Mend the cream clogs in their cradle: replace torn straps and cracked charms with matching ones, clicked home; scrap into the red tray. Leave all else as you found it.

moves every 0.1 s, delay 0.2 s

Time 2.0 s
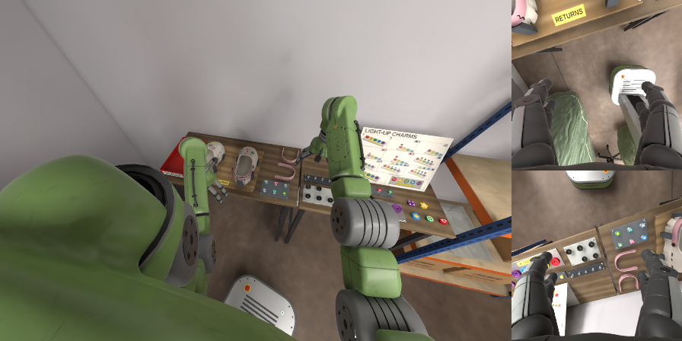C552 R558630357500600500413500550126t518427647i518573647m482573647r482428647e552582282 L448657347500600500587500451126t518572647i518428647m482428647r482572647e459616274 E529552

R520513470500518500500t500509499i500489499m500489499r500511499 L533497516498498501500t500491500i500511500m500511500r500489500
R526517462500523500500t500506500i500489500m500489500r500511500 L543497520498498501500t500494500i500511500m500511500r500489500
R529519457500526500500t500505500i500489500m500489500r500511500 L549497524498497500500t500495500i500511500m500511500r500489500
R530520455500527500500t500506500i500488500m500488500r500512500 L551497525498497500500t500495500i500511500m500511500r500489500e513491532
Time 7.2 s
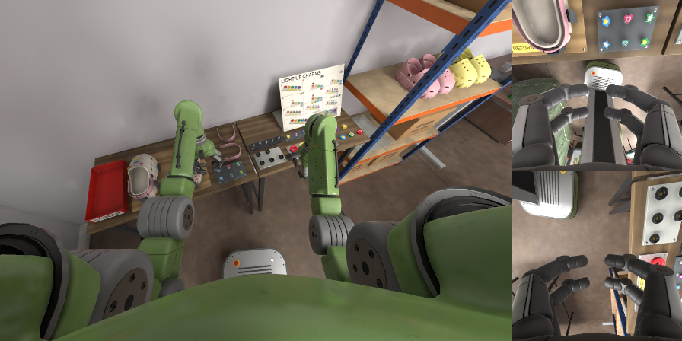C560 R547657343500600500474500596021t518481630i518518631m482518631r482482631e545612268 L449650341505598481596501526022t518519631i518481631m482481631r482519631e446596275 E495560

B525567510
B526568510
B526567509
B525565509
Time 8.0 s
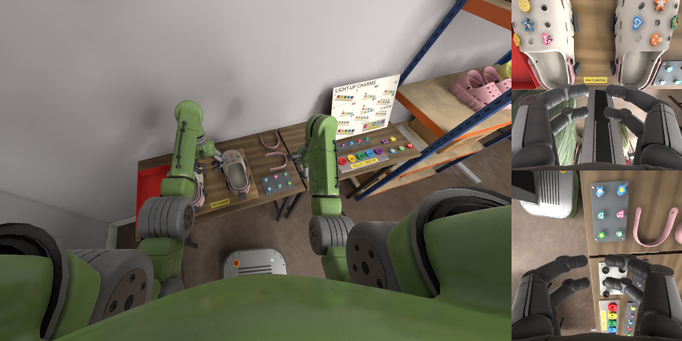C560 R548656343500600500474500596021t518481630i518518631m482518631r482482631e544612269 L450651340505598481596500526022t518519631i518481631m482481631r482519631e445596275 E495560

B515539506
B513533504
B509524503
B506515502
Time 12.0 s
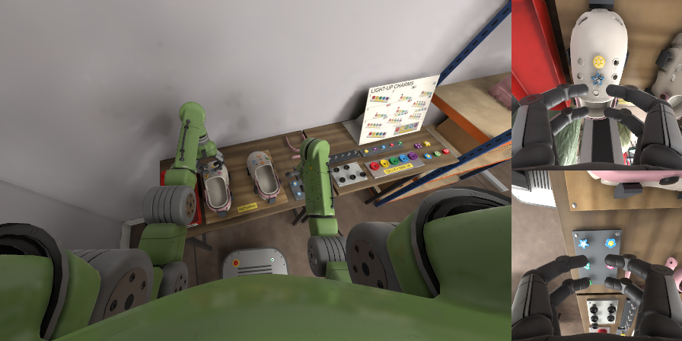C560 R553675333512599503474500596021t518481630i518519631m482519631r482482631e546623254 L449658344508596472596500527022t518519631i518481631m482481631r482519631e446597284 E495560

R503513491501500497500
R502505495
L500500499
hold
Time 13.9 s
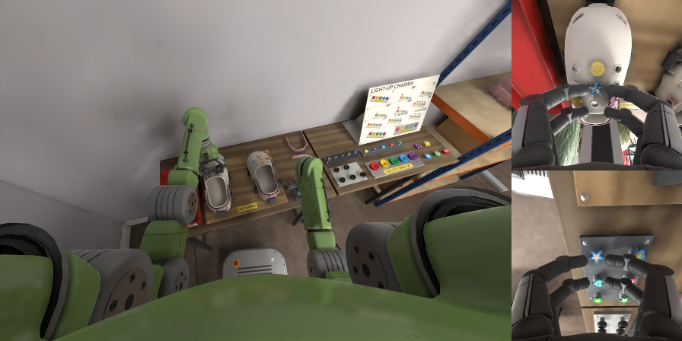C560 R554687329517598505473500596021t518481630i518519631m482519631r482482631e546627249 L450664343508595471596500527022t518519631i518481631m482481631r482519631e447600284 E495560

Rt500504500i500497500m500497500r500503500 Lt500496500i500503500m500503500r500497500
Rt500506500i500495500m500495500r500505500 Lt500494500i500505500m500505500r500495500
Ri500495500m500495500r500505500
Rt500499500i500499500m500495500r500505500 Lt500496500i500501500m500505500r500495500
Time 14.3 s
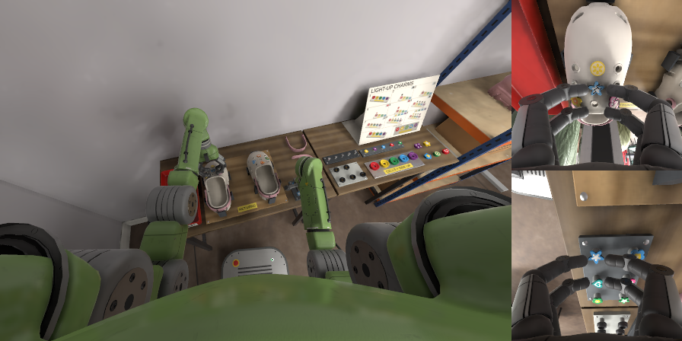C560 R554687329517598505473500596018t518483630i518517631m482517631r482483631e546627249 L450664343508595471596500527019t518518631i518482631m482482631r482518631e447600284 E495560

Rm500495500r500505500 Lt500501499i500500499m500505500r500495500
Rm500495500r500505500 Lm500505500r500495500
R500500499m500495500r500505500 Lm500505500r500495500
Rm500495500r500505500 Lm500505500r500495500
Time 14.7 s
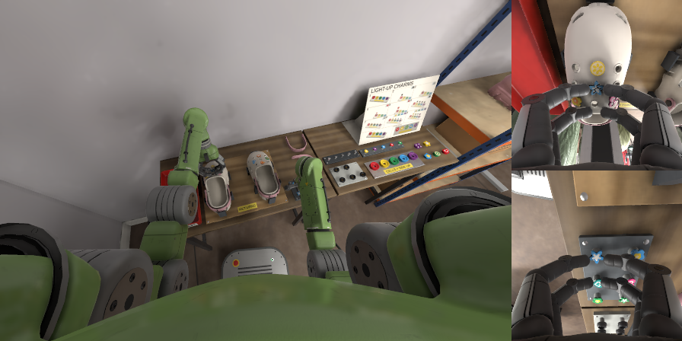C560 R554687329517599505473500596017t518483631i518516631m482511631r482489631e546627249 L450664343508595471596500527017t518515631i518483631m482488631r482512631e446600284 E495560

Rm500495500r500505500 Lm500505500r500495500
Rt500505498i500493497m500495497r500505497 Lt500497499i500502499m500502499r500498499
Rt500506498m500495496r500505496 Lt500493497i500509496m500507495r500493495
Rt500506498i500492497m500495496r500505496 Lt500489495i500515493m500513491r500487491
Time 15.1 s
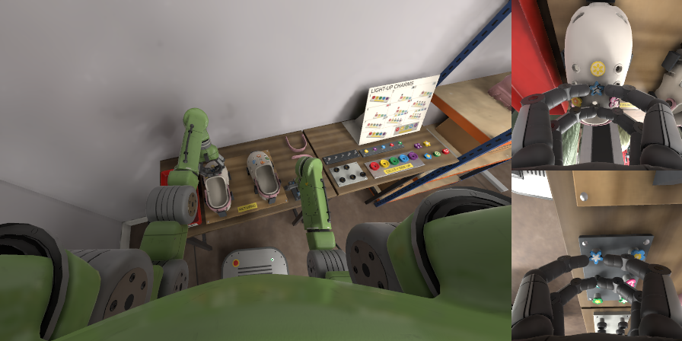C560 R555687329517598505473500596017t518483631i518516631m482507631r482493631e546627249 L450664343508595471596500527018t518517631i518483630m482493631r482507631e447600284 E495560

Rt500507498m500495497r500505497 Lt500489494i500517491m500514490r500486490
Rt500507497i500490496m500494497r500506497 Lt500488494
Ri500489494m500493496r500507496 Li500518490
hold
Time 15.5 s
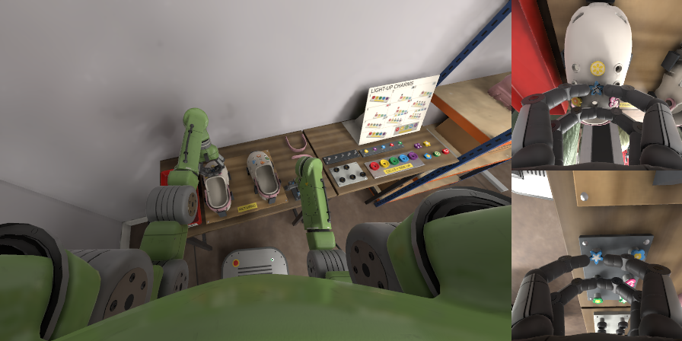C560 R554687329517599505473500596016t518484631i518516632m482506630r482494630e546627249 L450664343508595471596500527016t518515631i518483631m482494629r482506629e447600284 E495560

Rt500508495i500487493m500492495r500508495
L500501499501500501500t500486491i500521487m500517489r500483489
Rt500509495i500485492m500490494r500510494 L500502498504500502500t500480485i500530478m500525479r500475479
L500503498507500502500t500477482i500534473m500529474r500471474
Rt500510494i500484491m500489493r500511493 L500502498507500502500t500476482i500535472m500530473r500470473
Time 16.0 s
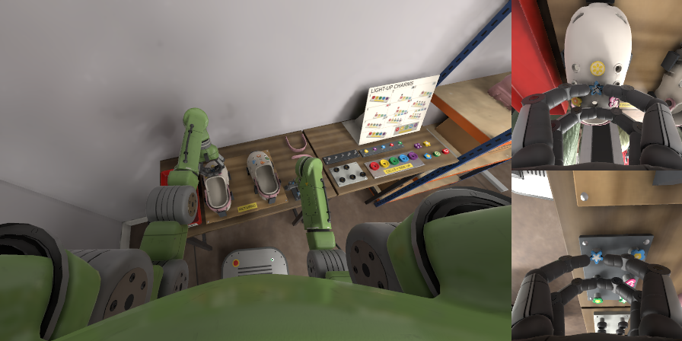C560 R554687329517599505473500596016t518484631i518516631m482506630r482494630e546627249 L450664343508596472596500527016t518515631i518483631m482494629r482506629e447600284 E495560

L500502498504500501500m500529474r500471474
Rt500511493i500482490m500487492r500513492 L500502498502500501500
L500503498502500501500
L500503498502500501500
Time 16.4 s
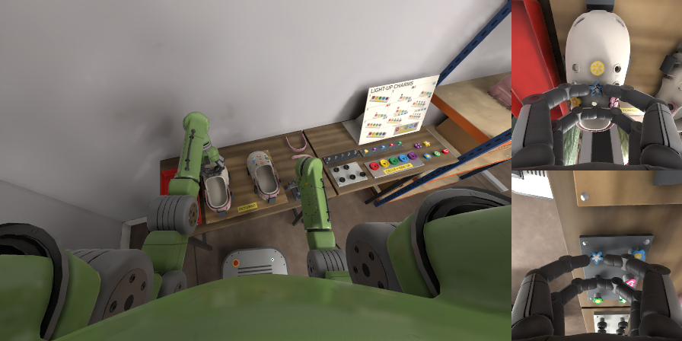C560 R554687329517599505473500596016t518484631i518516631m482506630r482494630e546627249 L450664343506598480596500527016t518514631i518482631m482495629r482505629e447603279 E495560

L500503498502500500500
L500503498502500500500
L500503498503500501500
L500503498503500501500
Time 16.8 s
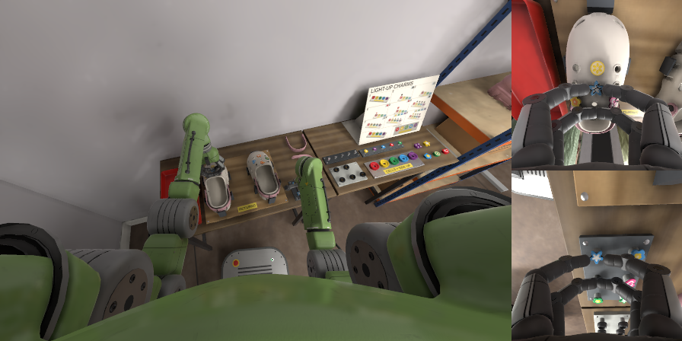C560 R554687329517599505473500596016t518484631i518516631m482506630r482494630e546627249 L450664343505598483596500527016t518514632i518483632m482495629r482505629e447604277 E495560

L500503498503500501500
L500503499503500501500t500476479i500535469
L500503499503500501500
L500503498
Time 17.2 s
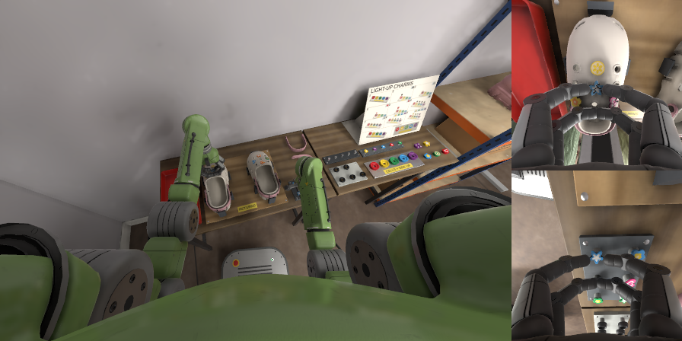C560 R554687329517599505473500596016t518484631i518516631m482506630r482494630e546627249 L450664343504599486596500527016t518514632i518483632m482495629r482505629e447605275 E495560

hold
L500503498501500500500
hold
hold
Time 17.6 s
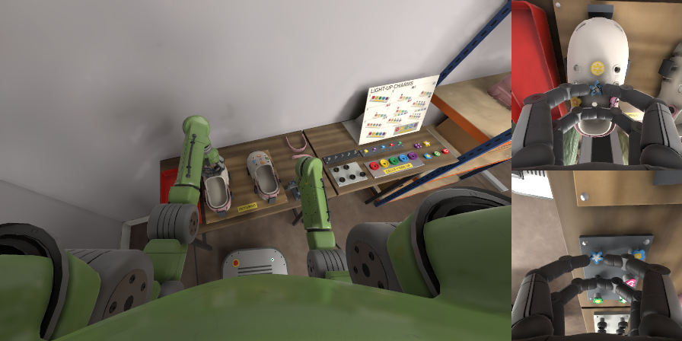C560 R554687329517599505473500596016t518484631i518516631m482506630r482494630e546627250 L450664344503599488596500527016t519514632i518483632m482495629r482505629e447605275 E495560

R500498499 Lt500477480i500533472m500527476r500472476
R500494500 Lt500480484i500529478m500523482r500476481
R498488502500499500500 Lt500483487i500526482m500520486r500479485
R495482506499497500500 Lt501485488i500523485m500518488r500482488
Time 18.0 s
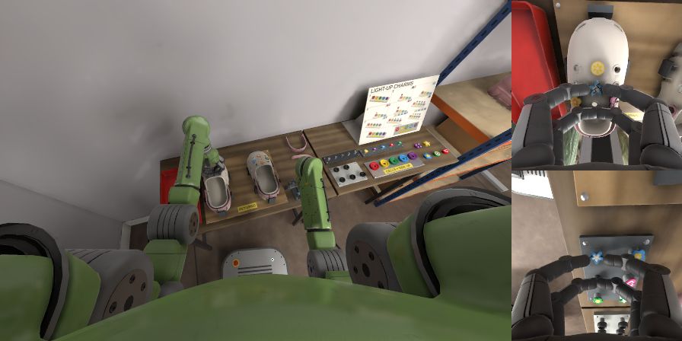C560 R554687329517599504473500596016t518484631i518516631m482506630r482494630e546627249 L450664343503599488596500527015t518514632i518483632m482495629r482505629e447605274 E495560

R489476514498493500500t500511494i500483491m500488492r500512492 L500502499t499486489i500522486m500516489r500483489
R484472522497488500500 L500499500501501500500t499486490i500520487m500515490r500485490
R478470529496484501500 L497495500501504500500t499487491i500519488m500514491r500485491
R474469533495482501500 L492489500501508500500t500488492m500513492r500486491
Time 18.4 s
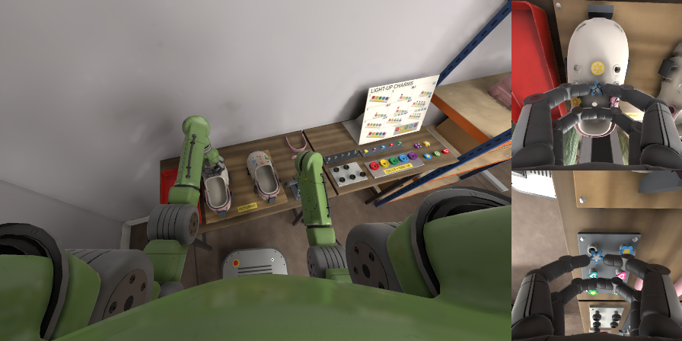C560 R551678333516599504466502594016t518484631i518516632m482506630r482494630e545623256 L450664344503599488596500527016t519515632i518483632m482495629r482505629e447605274 E495560

R470469533495481502500 L483485498502517500500i500518489r500487492
R467470530495481502500 L474485496502526500500
R461471523495481502500 L465490493502536500500t501489493m500512492
R457474516495480502500e485474528 L461495492502542500500e491516495
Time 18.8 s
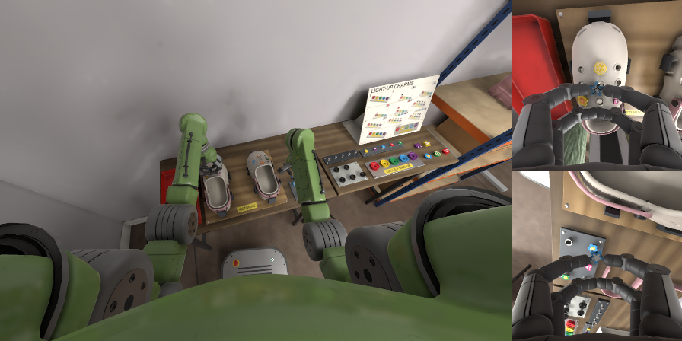C560 R540666346514599501443508582016t518484632i518516632m482506630r482494630e542615273 L445660343501599490600500509016t518515632i518483632m482495629r482505630e446605272 E495560

R452479509495480502500e483475522 L459504491501545501500i500517489
R449483503496480503500 L459512491500545502500m500512493r500488492
R447488499496481503500 L460517492499545502500
R446492497496481503500 L460519492499545502500i500517490
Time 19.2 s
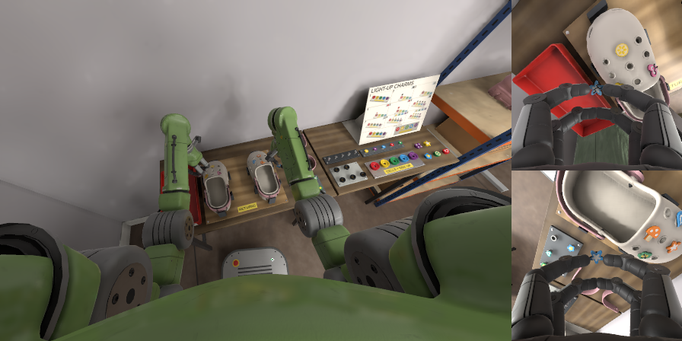C560 R524657353512599497424511564016t518484632i518516632m482506630r482494630e537607281 L431658341496600493591500459016t519515632i518483632m482495629r482505630e443610270 E495560

R445497495495480503500 L462522492499543502500
R445499495496480504500 L466524492499539503500
R445499496496480504500 L472527494499530503500
R446500498496481504500 L479530495499520502500
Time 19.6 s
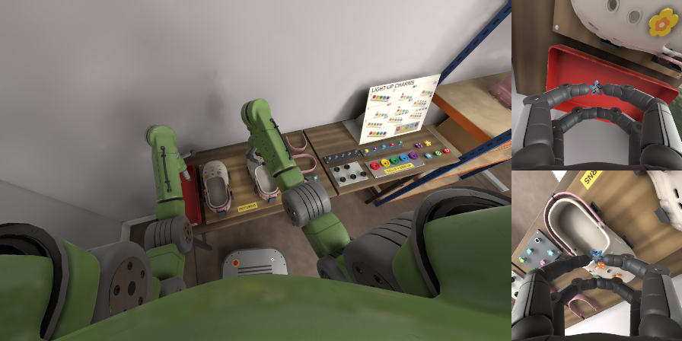C560 R502653352510599494409512540016t518484632i518516632m482506630r482494630e528602287 L414666338491599496549501413016t519515632i518483632m482495629r482505630e440619268 E495560

R445502501496481504500 L486532497499511501500
R445503503497481505500e468486520 L492532497500504501500e499505499
R445503504497480505500 L496526498
R447503504497481505500 L498518497t500492495i500513493m500509495r500491495
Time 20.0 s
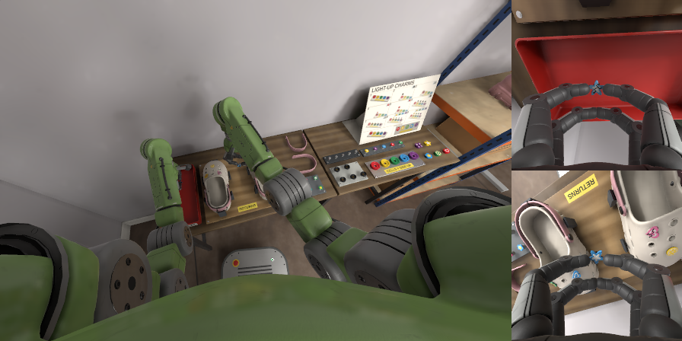C560 R478653351508599490401510512016t518484632i518516632m482506630r482494630e516598294 L404678336487599497519500402016t519515632i518483632m482495629r482505630e439626266 E495560

R453506503498483505500 L499510498t500497499i500505498m500503499r500496499
R461509502498486505500 L500502499t500501500i500499500m500499500r500501500
R473513501499490504500 L501491499t500501500
R485513500500494503500 L502482499500501500500t500502499i500497500m500499499r500502499
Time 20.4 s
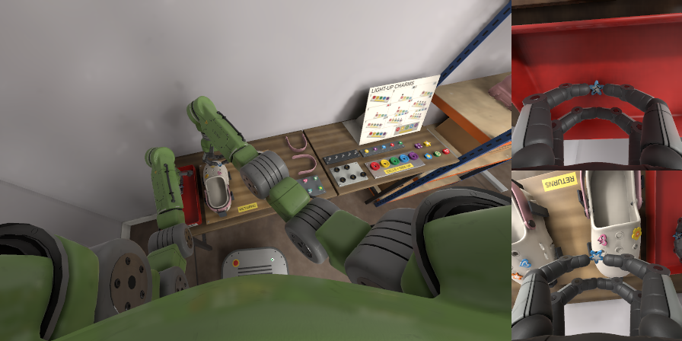C560 R456656353506599487401504484016t518484632i518516632m482506630r482494630e502591302 L403688335487599498518500402016t519515632i518483632m482495630r482506630e439628264 E495560

R495512499 L503471498499505500500t500504500i500496500m500494500r500506500e499498503
R500508499e499503502 L504465497499510500500t500505499i500494499m500489500r500511500
R502504498e500501502 L505463497498517500500t500503499i500497498m500489500
L507464497496523500500t500501499i500500499m500492500r500507500e500492504
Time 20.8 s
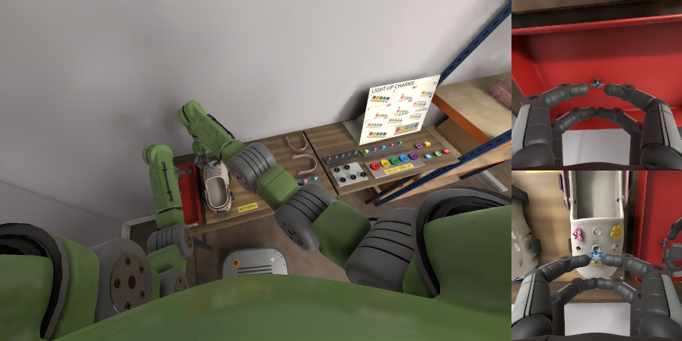C560 R448660353505599486404501474016t518484632i518516632m482506630r482494630e496588305 L403681335487599498516500401020t519517632i518481632m482492630r482508630e439627264 E495560

L507471496496525499500i500503499
L507476497496524499500t500499500
L505483497497518500500i500502500r500501500
L504490497498512500500
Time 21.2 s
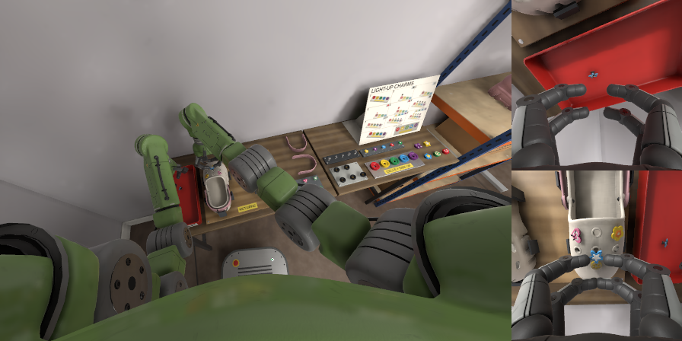C560 R447662353504599486403500474016t518484632i518516632m482506630r482494630e496590305 L405666334487599499482496402025t519520631i518480631m482481630r482518630e439624265 E495560

L503495498
hold
hold
L501499499500500500500
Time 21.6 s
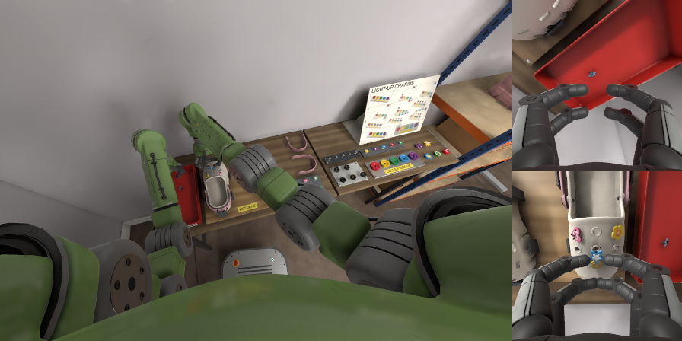C560 R447662353504599486403500474016t518484632i518516632m482506630r482494630e496590304 L407662333486599498467494406022t519519631i518481631m482481630r482519630e440623265 E495560

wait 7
R503499498
hold
L502499499
hold
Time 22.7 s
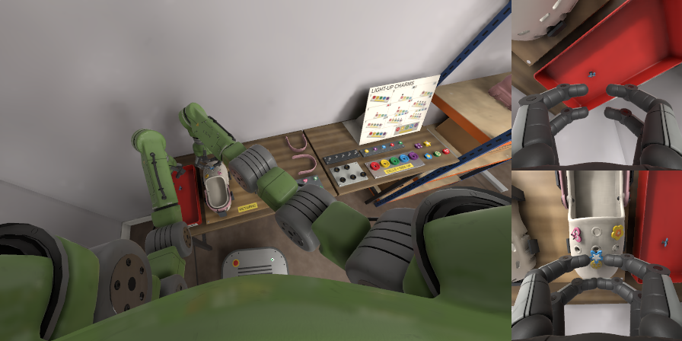C560 R448662353504599486403500474016t518484632i518516632m482506630r482494630e497590304 L407662333487599498467494406022t519519631i518481631m482481630r482519630e440623265 E495560

hold
R501501498500499500500
R501503497500498500500
R501504495
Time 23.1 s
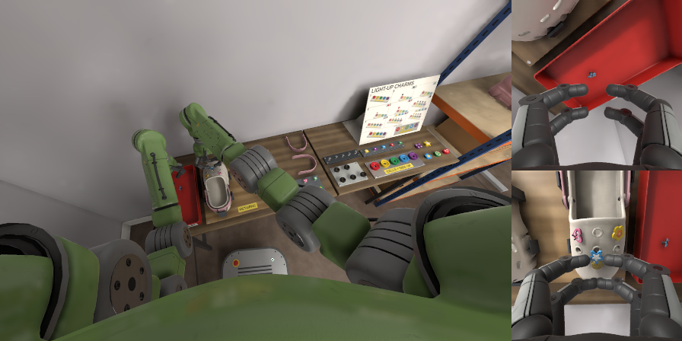C560 R448662353504599486403500474016t518484632i518516632m482506630r482494630e497590304 L407662333487599498467494406022t519519631i518481631m482481630r482519630e440623265 E495560

R502505495500499500500
R502506496
R502507496
R502508496
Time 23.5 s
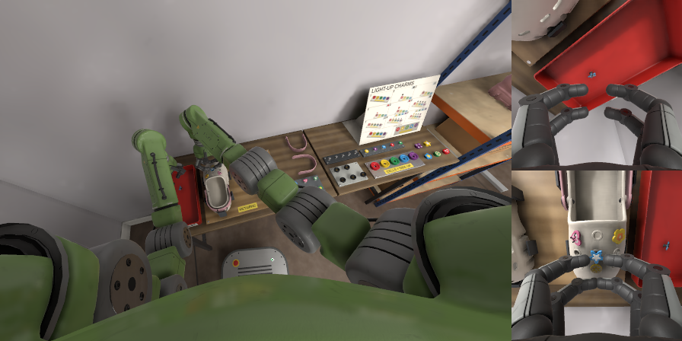C560 R448664352505599486404500472016t518484632i518516632m482506630r482494630e497591304 L407662333487599498467494406022t519519631i518481631m482481630r482519630e440623265 E495560

R503510495t500511493i500484492
R503512495
R503513494
hold
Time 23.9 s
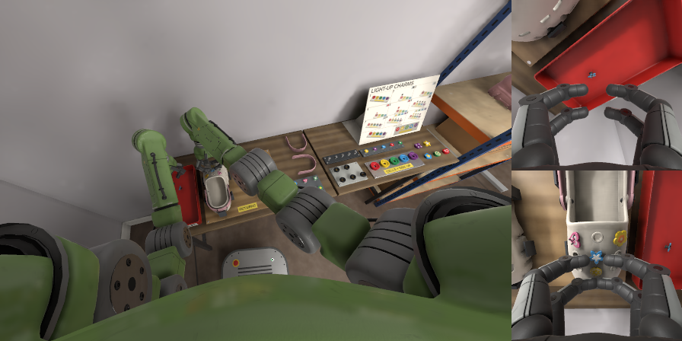C560 R447666352504599486404500472016t518484630i518516631m482506630r482494630e496592304 L407662334486599498467494406022t519519631i518481631m482481630r482519630e439623265 E495560

hold
hold
R503513494
R503515494
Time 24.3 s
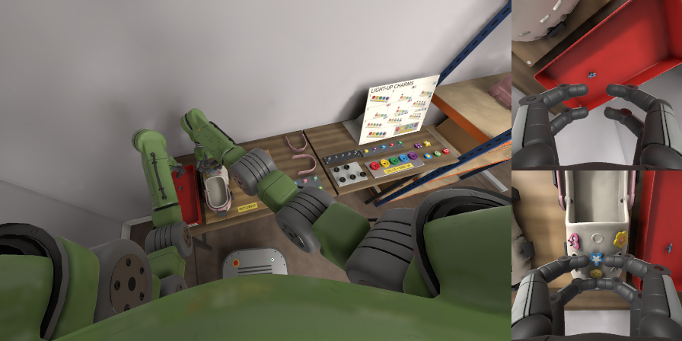C560 R448666351504599486404500472016t518484629i518516629m482506630r482494630e496593304 L407662334486599498467494406022t519519631i518481631m482481630r482519630e439623265 E495560

R504517493
R504519492
R504519492
R504519492
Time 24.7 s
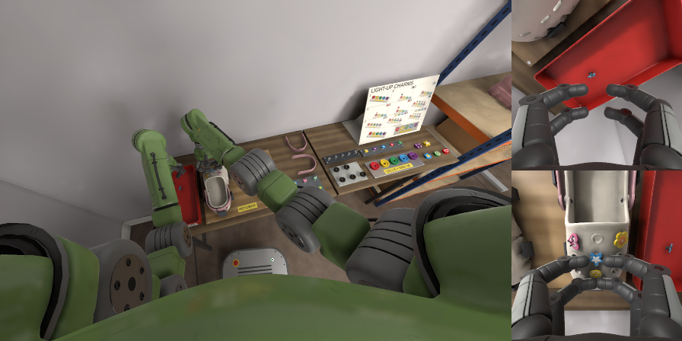C560 R447667351504599486404500472016t518484628i518515628m482506630r482494630e496593304 L407662334486599498467494406022t519519631i518481631m482481630r482519630e439623265 E495560

hold
Rt500511498m500488493r500512493
hold
R504521492
R504522491
R504524491
R504525490
hold
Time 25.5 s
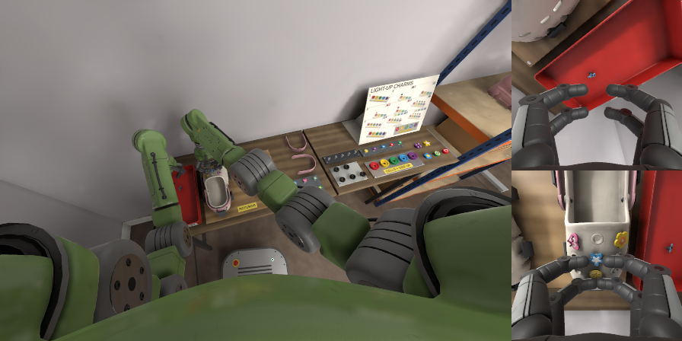C560 R447667352504599487404500472016t518484628i518515628m482506630r482494630e496593304 L406662334486599498467494406022t519519631i518481631m482481630r482519630e439623266 E495560

hold
R505526490
R505527490
R505528489
R505529489
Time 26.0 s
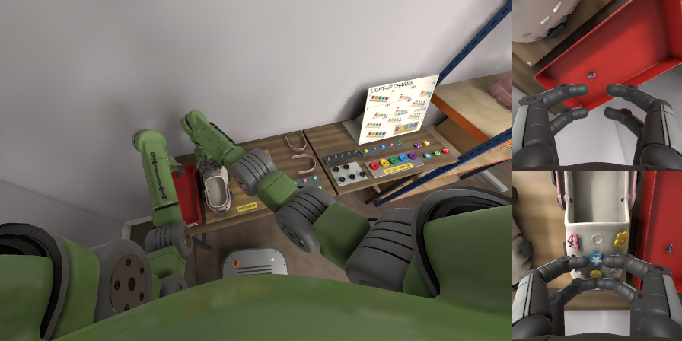C560 R447667352504599487404500472016t518484628i518515628m482506629r482494629e496593304 L406662334486599498467494406022t519519631i518481631m482481630r482519630e439623266 E495560

hold
hold
R505529489501500499500
R506528488503500500500e509523484 Le500501500
R506528488504500500500e511527482
